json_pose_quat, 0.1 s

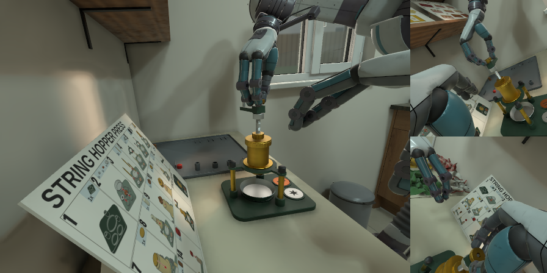R 594 -31 288, 0 0 -100, 72 69 0, 19, tips 21 39 153, 33 79 154, 9 77 154. L 536 191 235, 26 -36 -90, -51 73 -45, 119, tips 21 14 152, 30 -130 154, 6 -130 154. Base. Camera 742 435 344, -1 -95 -30, -100 4 -7
{"right": {"position": [0.594, -0.031, 0.288], "rotation": [0.001, 0.394, 0.919, 0.000], "gripper": 0.019, "thumb": [0.021, 0.039, 0.153], "index": [0.033, 0.079, 0.154], "middle": [0.009, 0.077, 0.154]}, "left": {"position": [0.536, 0.191, 0.235], "rotation": [0.071, -0.293, 0.928, -0.218], "gripper": 0.119, "thumb": [0.021, 0.014, 0.152], "index": [0.030, -0.130, 0.154], "middle": [0.006, -0.130, 0.154]}, "base": [0.000, 0.000, 0.000]}

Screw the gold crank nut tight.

{"right": {"position": [0.593, -0.030, 0.289], "rotation": [0.004, 0.525, 0.851, -0.002], "gripper": 0.004, "thumb": [0.023, 0.051, 0.150], "index": [0.033, 0.074, 0.153], "middle": [0.009, 0.070, 0.152]}, "left": {"position": [0.536, 0.192, 0.235], "thumb": [0.021, 0.013, 0.152]}}
